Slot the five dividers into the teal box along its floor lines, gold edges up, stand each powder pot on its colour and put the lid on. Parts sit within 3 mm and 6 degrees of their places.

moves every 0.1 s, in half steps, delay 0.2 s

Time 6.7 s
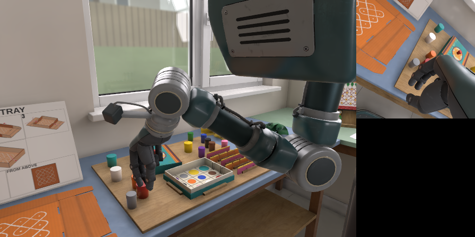C516 R482568364506599486442515580014t515533625i523561625m506561625r490540566l479539560e568555361

R580550615489514507500e599486531
R588534622493514509500e603478531
R593516626499514512500e603470533
R595498627503512514500e603462533
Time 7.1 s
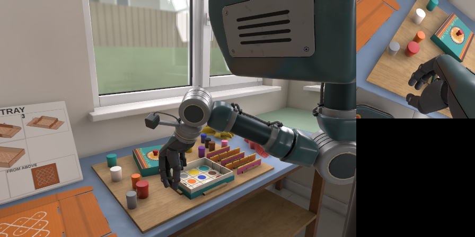C516 R496581386503597475448523582014t515533625i523561625m506561625r490540566l479539560e587553368

R593478626508512517500e599456533
R594464623512508515500e595450530
R611478610515500506500e598440522
R628496598517490494500e599428516
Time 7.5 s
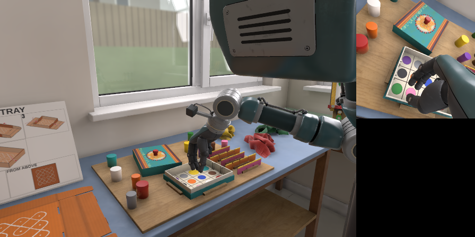C516 R515582413491596475453518587014t515533625i523561625m506561625r490540566l479539560e608546375

R627496588517486490500e591424516
R612482582519486490500e577426518
R591474572519486492500e562432519
R570468562517486492500e548440517
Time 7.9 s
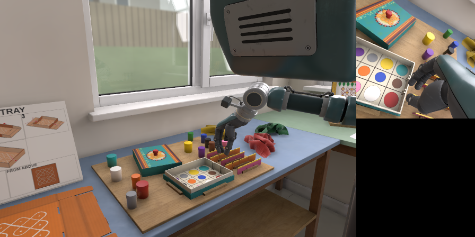C516 R540579436492599485449509586014t515533625i523561625m506561625r490540566l479539560e628532380

R553468552515490494500e535450516
R536472540512492497500e525460513
R522480524508494499500e517472508
R509488511504498498500e508486505
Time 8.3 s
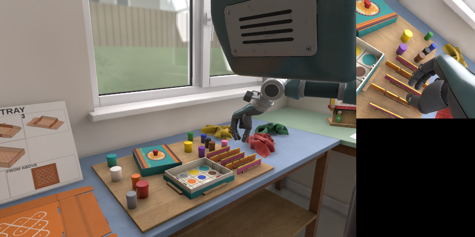C516 R556574451498600497442501581014t515533625i523561625m506561625r490540566l479539560e638519384

R502496502502500498500
hold
hold
hold
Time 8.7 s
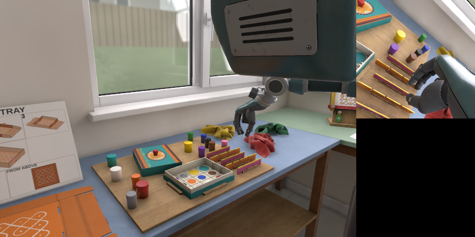C516 R559571455498600500439499580014t515533625i523561625m506561625r490540566l479539560e640516386

hold
R498500496
R499498494
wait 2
R498500498
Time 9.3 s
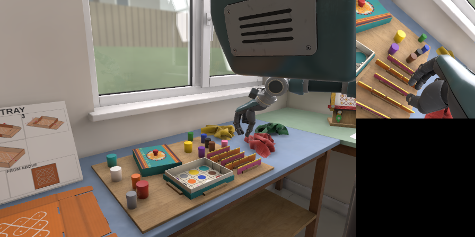C516 R559571454498600501439498580014t515533625i523561625m506561625r490540566l479539560e640516385

hold
R498502498
R498514498e502512500
R498530498e502528500
R500546498e500540500
R500548500e500542498
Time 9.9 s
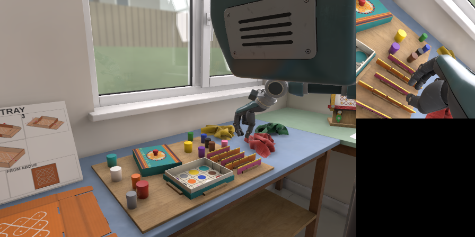C516 R559573454498600501439499580014t515533625i523561625m506561625r490540566l479539560e640517385

R498544498e500542500
R498540498e502540500
R498540498e502540500
R498540498e502540500
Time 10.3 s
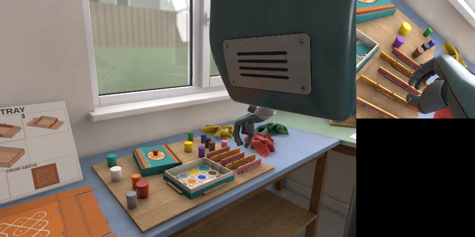C516 R559583454498600501439499580014t515533625i523561625m506561625r490540566l479539560e640526385

R498534498e504538500
R498520498e504528502
hold
hold
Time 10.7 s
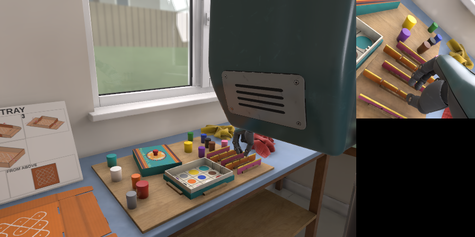C516 R559591454498600501439498580014t515533625i523561625m506561625r490540566l479539560e640535385

hold
hold
hold
R500506496
R501512494498502498500
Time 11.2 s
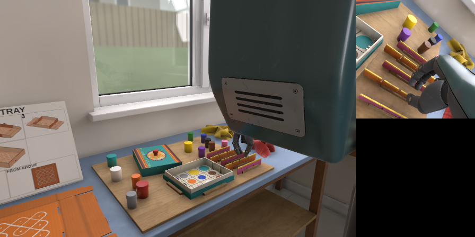C516 R559591454498600501439499580014t515533625i523561625m506561625r490540566l479539560e640536385

R501524492
R499532494
R498528496
R498516498
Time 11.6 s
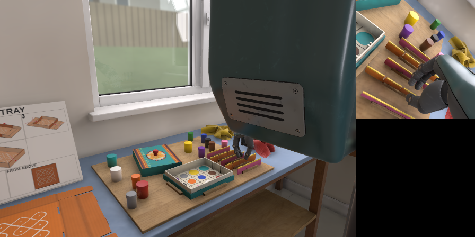C516 R559595453499600500440500580014t515533625i523561625m506561625r490540566l479539560e640537385

hold
R500502498
hold
hold
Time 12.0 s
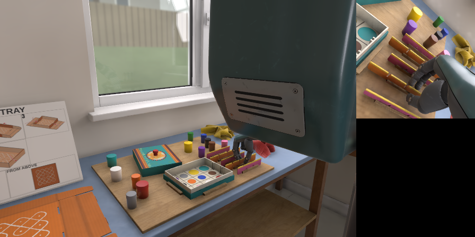C516 R559598453499600500440500580014t515533625i523561625m506561625r490540566l479539560e639539384

Rt500503500i500498501m500497500
Rt500506500i500496500m500495500
Ri500495500m500495500
Rt500505500i500494500m500495500
Rt500505500i500495500m500495500
Rt500505500i500494500m500495500
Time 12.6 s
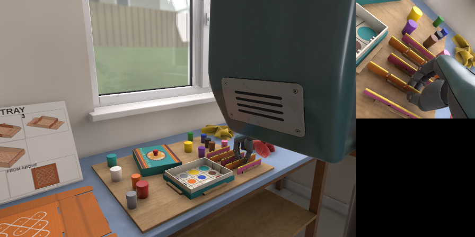C516 R559598453499600500440500580005t515537625i523557625m506557626r490540566l479539560e639539384

Rt500505498i500498499m500498499r500500499l500500499
Rt501508497i499497498m500497498r500500497l501500497
R498498498i499497497m500497497
R498488498t501508497i499499498r500500497l501500497
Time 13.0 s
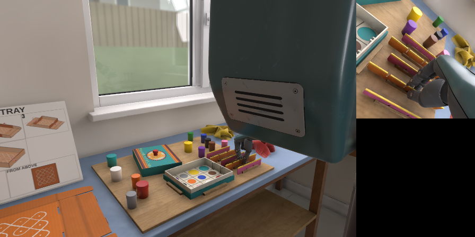C516 R559598453499600500440500580000t515540625i524553627m506554626r490540566l479539559e639539384

R498472498i499498498r500500497
R492448495r500500497l500500498
R481432490
R452444477502500502500t500506498i499495498r500501497l500501498
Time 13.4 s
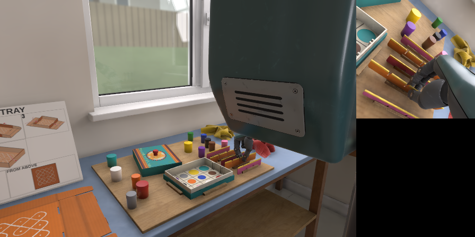C516 R559596453499600500440500580000t515541624i523554626m506554625r490540562l479539556e639538384

R423466464502502502500
R397488451502502502500
R381498443504502502500t501506498i500496499r499501499l500501499
R376502441506502503500
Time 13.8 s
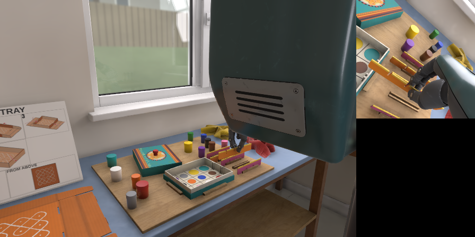C516 R550585449498600501441498581000t515541624i523554625m506554625r491540559l479540554e637540387

R377502443504502504500
R395510449504502504500r500501499
R418518459
R452516475
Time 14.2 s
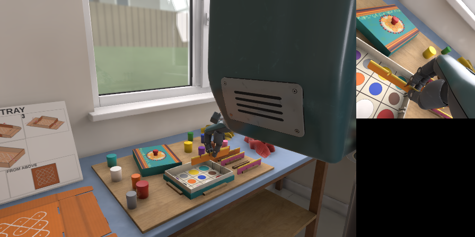C516 R525584437496600504442495581000t515540624i524554626m506554625r490541558l478541553e617557389

R481510490
hold
hold
hold
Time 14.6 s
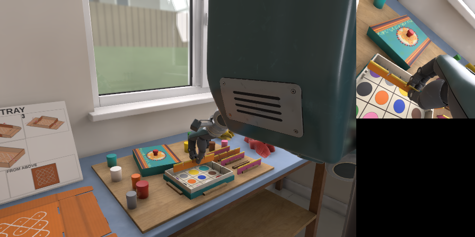C516 R513587431495600505443493582000t515540624i524554626m506554625r490542557l478541553e607564386

hold
R498502498500498496500
R498506500501496494500
R498512500
R498520498500498498500
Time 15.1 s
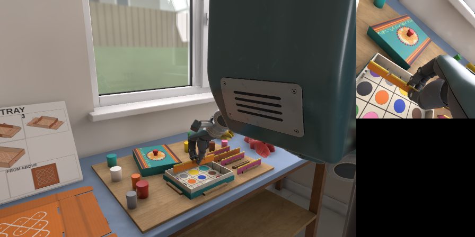C516 R513588431496600505442494581000t515540624i524554626m506554625r490542557l478541553e607564387

R498526498
R500528498
R500526498
R500524496
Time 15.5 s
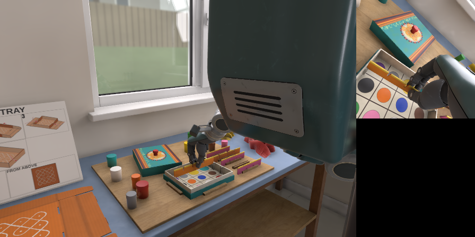C516 R513592432498600505441495580000t515540624i524553626m506554625r490542557l478541553e606564386

R498516498
R498508498
R500502498
Rt502507498i498496498m500498499
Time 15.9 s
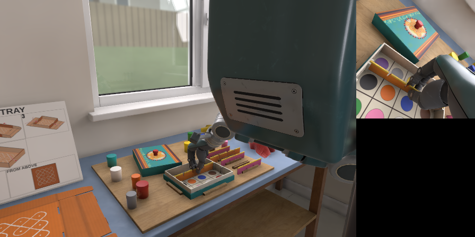C516 R513597432498600505441495580000t515540624i524554626m506554625r490542557l478541553e607564385

hold
hold
R498500498500500498500t501503499i500498499m500499499
Rt500499500i501500500m500499500
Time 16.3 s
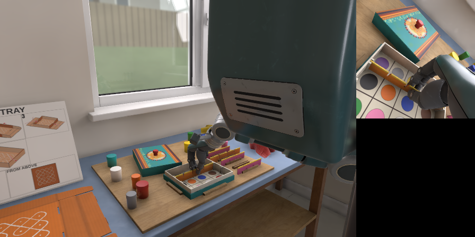C516 R513597432498600505441495580000t516541624i523554625m507554625r490542557l478541553e607564384

R500500498500498500500i500501500m500501500
Rt500498500i500502500m500502500
R500498498t500498500i500502500m500503500
R498496498t500497500i500503500m500503500
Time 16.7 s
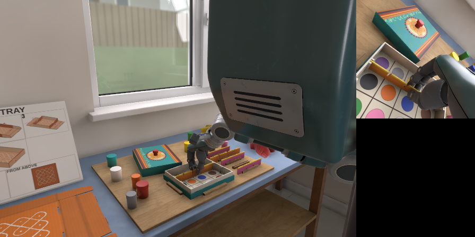C516 R513597432499600505440495580000t516539624i524554625m507554625r490542557l478541553e607564385

R500486500500502500500t500495500i500505500m500505500r500500502l500499502
R504474502r500500504l501498503
R520456520r500499503l501498503
R540450542498500500500r500500502l501498503
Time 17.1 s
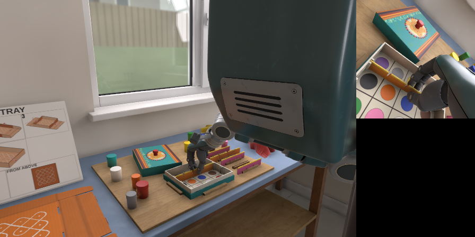C516 R513596432499600505440495580008t515536624i524558625m507559625r490542558l478541553e607564385

R563462569t500499500r500500502l500500502
R581484589496500500500r500500502l500500502
R590496598496500500500r500500502
R590498598r500500502l500500502
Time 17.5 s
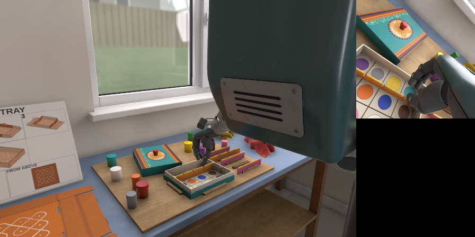C516 R521588441499600504440496580013t515533624i524561625m507561625r490541562l479538557e612559391

R579504587498500500500r500500502
R565512571
R540514544r500499501
R518512518500500498500r500499501
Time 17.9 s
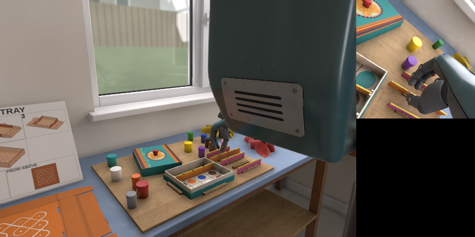C516 R539588461499600501440499580013t515533624i524561625m507561625r490541564l479539559e624547398

R504506502
hold
hold
hold
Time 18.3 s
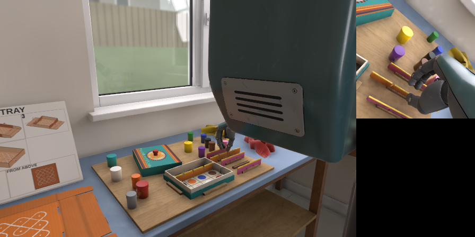C516 R544591468500600500440500580013t515533624i524561625m507561625r490540566l479539559e626545399

R498504498500500502500
R498512498
R500524496
R500532496
R500528498
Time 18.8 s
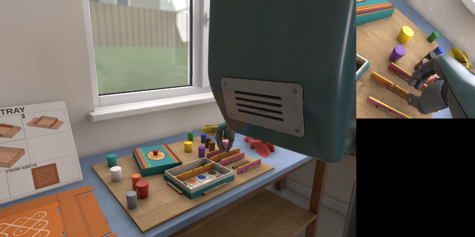C516 R544592468499600500440500580013t515533624i524561625m507561625r490540566l479539559e626545399

R498516498
hold
hold
hold
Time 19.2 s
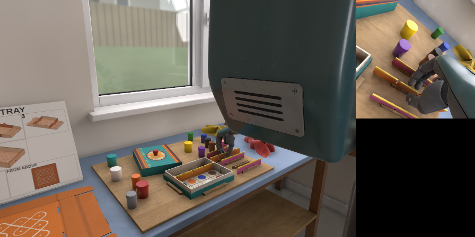C516 R544598468499600500440500580013t515533624i524561625m507561625r490540566l479539559e625547397

hold
Rt500502500i500498500m499498500
Rt500504500i500495500m499495500
Rt500504500
Rt500504500i500495500m500495500
Rt499504500i500495500m500496500
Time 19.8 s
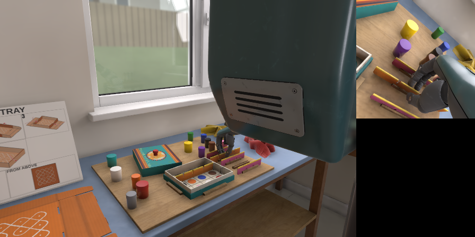C516 R544598468499600500440500580008t515535624i524558625m506558625r490540566l479539559e625547397

Rt499504500i500495500m500495500
R500496498t500504500m500496500
R500488498500498500500t501503499i499498499m500499499
R498474496500496500500t501508497i499497498m500498498r500500497l501501498
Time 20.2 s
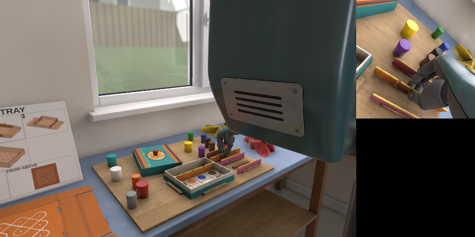C516 R544598468499600500440500580000t515538625i524553626m506554625r490540566l479539559e625547397

R493448489500486500500
R490428483500472500500t501508498i499495499m500496499r500500497l501500497
R485438474500450500500r500500497l500500498
R479464468498434498500r500500497l500500498
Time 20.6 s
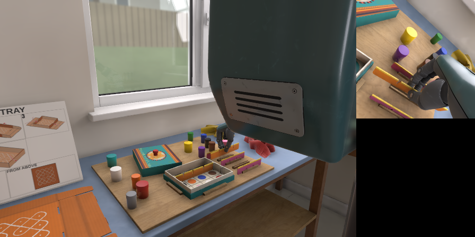C516 R543590466499600500434500576000t515540624i524553625m506553625r490540563l479540557e626544399

R478484463498426500500r500500497l500500498
R478494463498424500500
R476500461498424500500t501508497r500501498l500501498
R476500461498424500500
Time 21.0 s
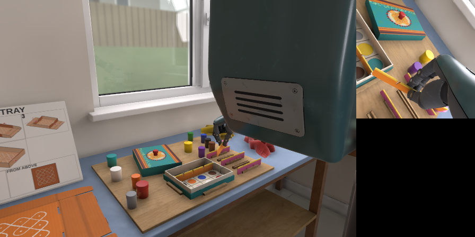C516 R540584460500600498407501537000t515539625i524552626m506553626r490540560l479539555e631532407

R476500461496424502500
R476500461496424502500r499501499l500501499
R476500459498424500500
R478500459498424500500
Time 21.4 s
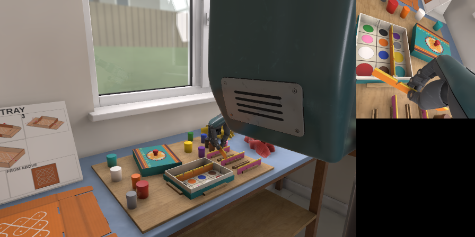C516 R535584452501600497402501483000t515539624i524552626m506553626r490541558l479540553e625532413

R478500459498424502500
R476500461498424502500
R476498461498424502500
R476498461496424500500
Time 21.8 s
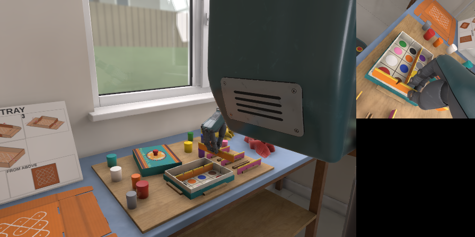C516 R531584444502600496426499433000t515539624i524552626m506553626r490542558l478541552e614537419

R478500459496424500500
R476500459496424502500e438494532
R476500459498424502500e443472540
R476498461498424502500e445460544
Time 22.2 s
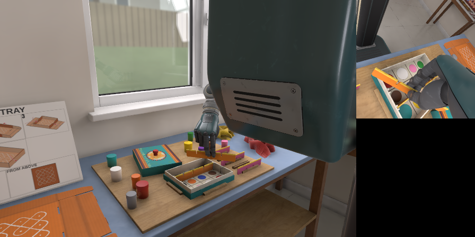C516 R526584436504600495473497404000t515539624i524552626m506553626r490542558l478541552e600540424

R476498459496424504500e443460540
R478500461496426504500e442462536
R481508466496436502500e445466528
R485516472498450502500e454472521
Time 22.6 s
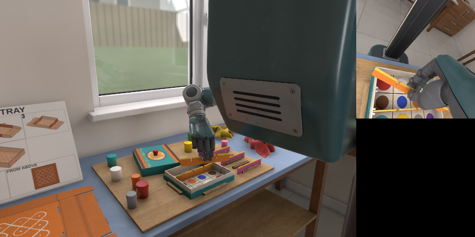C516 R522583429505600495521494402000t515539624i524552626m506553626r490542558l478541552e588533433

R490516481498470502500e470480513
R497510490500486500500e485488506
R500504496500496500500e494494503
hold
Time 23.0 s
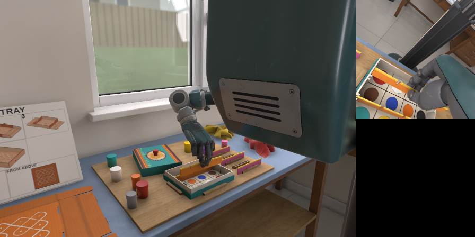C516 R519586424505600495556493418000t515539624i524552626m506553626r490542558l478541552e578527437

hold
hold
R498502496500500498500
R498506496500498496500e490494503
R500514496e489492505
